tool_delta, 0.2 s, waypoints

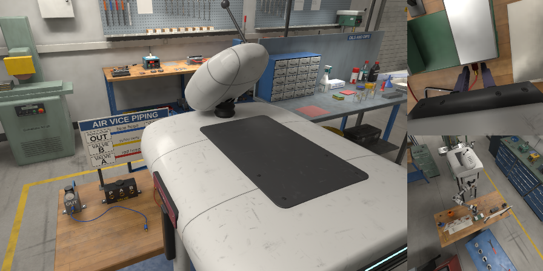R -57 831 1143, -10 97 23, 91 0 42, 26. Base. Camera 880, 0 46 89, 100 0 0

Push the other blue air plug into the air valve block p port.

R494488469503500488500 B500500500
